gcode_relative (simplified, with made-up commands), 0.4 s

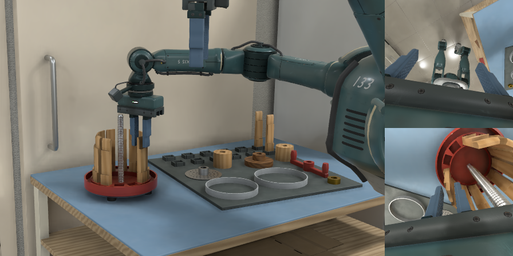R 580 -365 144, 0 -2 -100, 92 -38 0, 22. L 397 125 415, 0 0 -100, 0 -100 0, 110. Base. Camera 326 1071 508, 8 -97 -22, -100 -9 2

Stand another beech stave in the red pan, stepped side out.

T1 G91 G1 X-0.8 Y-1.4 Z19.5 A0.1 B0.0 C-0.5 S25.9
